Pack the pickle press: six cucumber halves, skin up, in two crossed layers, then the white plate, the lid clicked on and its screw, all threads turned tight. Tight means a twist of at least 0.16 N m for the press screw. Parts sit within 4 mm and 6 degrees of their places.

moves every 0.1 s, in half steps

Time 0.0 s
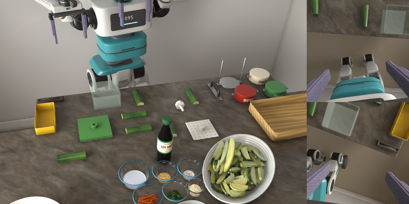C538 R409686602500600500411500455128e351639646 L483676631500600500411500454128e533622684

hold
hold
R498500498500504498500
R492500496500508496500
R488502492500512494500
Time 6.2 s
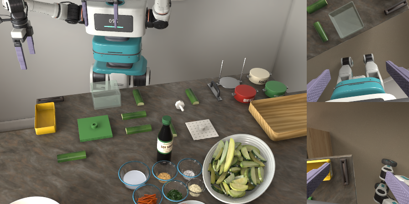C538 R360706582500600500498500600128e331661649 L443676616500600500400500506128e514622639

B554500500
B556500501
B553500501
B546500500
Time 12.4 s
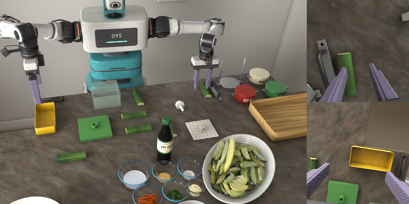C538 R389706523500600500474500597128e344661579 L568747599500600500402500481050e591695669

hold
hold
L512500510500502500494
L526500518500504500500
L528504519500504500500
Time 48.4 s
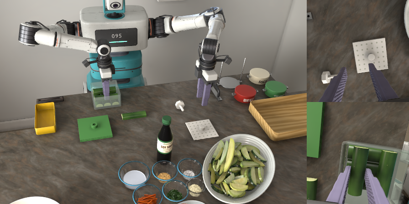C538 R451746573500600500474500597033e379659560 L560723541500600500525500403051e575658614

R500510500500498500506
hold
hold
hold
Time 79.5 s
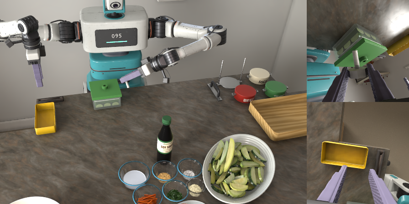C538 R383711549500600500475500597050e330674593 L471722577421558520460478411042e581679612

L392484506535468545500e494552480
L404492506533470541500e494560482
L422498505529472537500e492570488
L446500503521480530500
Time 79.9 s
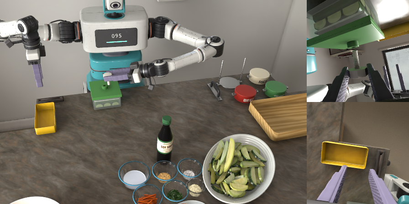C538 R383711549500600500475500597050e330674593 L449720578403524511488496401042e579692608

L466502501512486520500
L482502502506492510500
L494502502502498502500
hold
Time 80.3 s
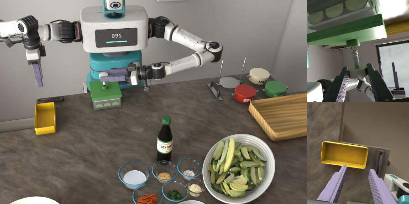C538 R383711549500600500475500597050e330674593 L445720578402517507493500400042e578698607

hold
hold
L502504502
L502508502498500502500
L500510502
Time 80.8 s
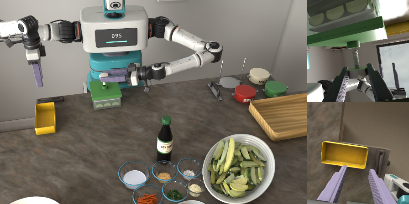C538 R383711549500600500475500597050e330674593 L445721579402517507493499400042e578699608

L500508500
L500508500
L500510500
L500510500
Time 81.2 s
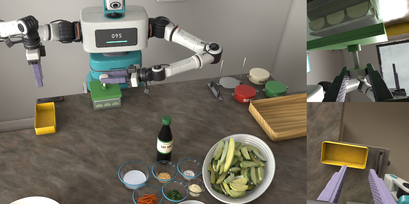C538 R383711549500600500475500597050e330674593 L445722579402516507493499400042e578701608

L500512500
L500510500
L500508500
L500506500
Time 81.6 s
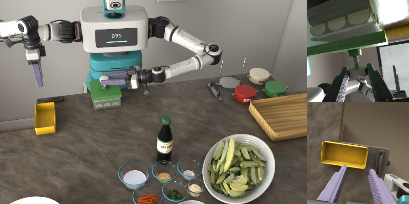C538 R383711549500600500475500597050e330674593 L446725579402516507493499400042e578703608

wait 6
L500500500
hold
hold
hold
L500500500500500500516
hold
hold
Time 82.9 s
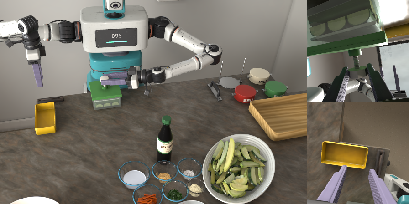C538 R383711549500600500475500597050e330674593 L446725579402516507493499400042e578703608

hold
L500500500500500498500
L498502500502500482500
L496504502501500466500
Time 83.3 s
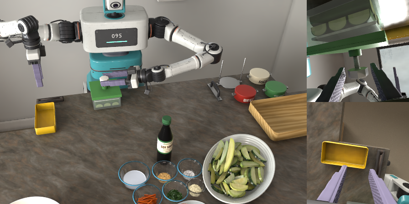C538 R383711549500600500475500597050e330674593 L446725579402519507493499400058e578698606

L498504500499500452500e469360463
L502506500497500444500e453344469
L504504500495500440500
L504504500497500436500
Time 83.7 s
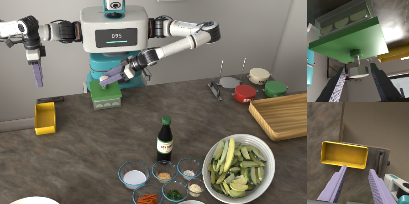C538 R383711549500600500475500597050e330674593 L446726579419558506492500400058e568665600

L506504498497498434500
L506502498497498434500
L506500498503488434500
L504500500507474436500
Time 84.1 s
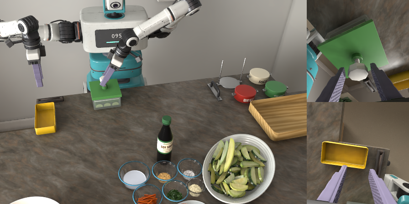C538 R383711549500600500475500597050e330674593 L447727578458591503497502400058e539635602

L504502502509452436500
L504502502509430438500
L502500500509410460500e390482524
L500500500504396486500e464500503
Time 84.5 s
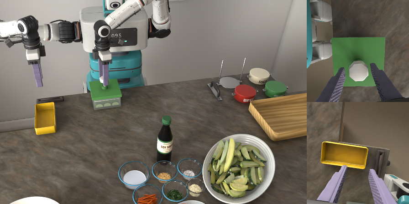C538 R382711549500600500475500597050e330674593 L448727579497600500539501408058e508625610

L504502500500388498500e494500500
L502502502500386500500e500500502
L498500500500388500500e502502498
L498500500500388500500e500500500
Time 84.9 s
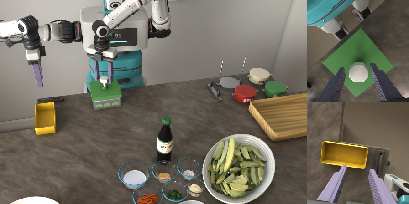C538 R383711549500600500475500597050e330674593 L448727579500600500598500479058e507625610

L500500500500386502500e500498502
L500500500500388500500e502500500
L500500500500394500500e500500500
L500500500500406500500e500500502
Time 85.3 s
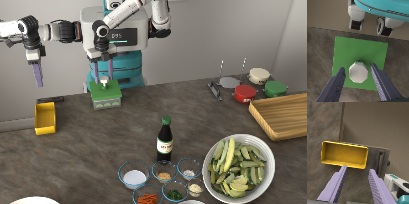C538 R383711549500600500475500597050e330674593 L448727579500600500580500560058e507625610

L500500500500440500500
L500500500500478500500
L500500500500496500500e504502494
Le506502492
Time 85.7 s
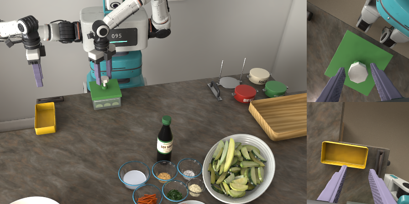C538 R383711549500600500475500597050e330674593 L448727579500600500561500579058e507625610

hold
hold
L502500500
L504500498500500500478
hold
